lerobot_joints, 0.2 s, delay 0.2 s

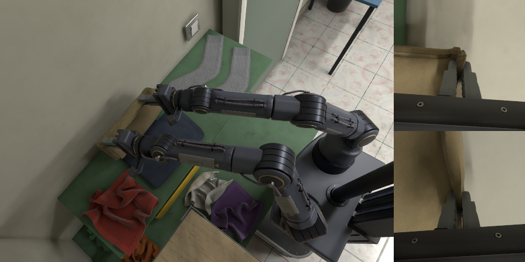R joints -53 62 -41 46 8 15 -73, 720 193 1307, 88 38 -27, 29 0 96, 7. L joints -33 38 -60 74 -16 4 113, 720 384 1306, 89 38 -27, 29 0 96, 7. Torso joints 593. Base. Camera 242 409 2070, 31 -27 -91, -80 -59 -10
{"right_j1.pos": -53.3, "right_j2.pos": 62.3, "right_j3.pos": -41.1, "right_j4.pos": 46.4, "right_j5.pos": 8.0, "right_j6.pos": 15.1, "right_j7.pos": -73.0, "right_grip.pos": 6, "left_j1.pos": -32.5, "left_j2.pos": 37.8, "left_j3.pos": -59.9, "left_j4.pos": 73.8, "left_j5.pos": -16.1, "left_j6.pos": 3.8, "left_j7.pos": 113.4, "left_grip.pos": 6, "t1.pos": 593.0, "forward.pos": 0.0, "left.pos": 0.0, "turn_left.pos": 0.0}

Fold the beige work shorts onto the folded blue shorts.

{"right_j1.pos": -56.7, "right_j2.pos": 60.1, "right_j3.pos": -41.5, "right_j4.pos": 53.0, "right_j5.pos": 8.2, "right_j6.pos": 17.1, "right_j7.pos": -70.8, "right_grip.pos": 5, "left_j1.pos": -34.9, "left_j2.pos": 34.3, "left_j3.pos": -59.8, "left_j4.pos": 79.1, "left_j5.pos": -17.8, "left_j6.pos": 7.0, "left_j7.pos": 110.4, "left_grip.pos": 4, "t1.pos": 593.1, "forward.pos": 0.0, "left.pos": 0.0, "turn_left.pos": 0.0}
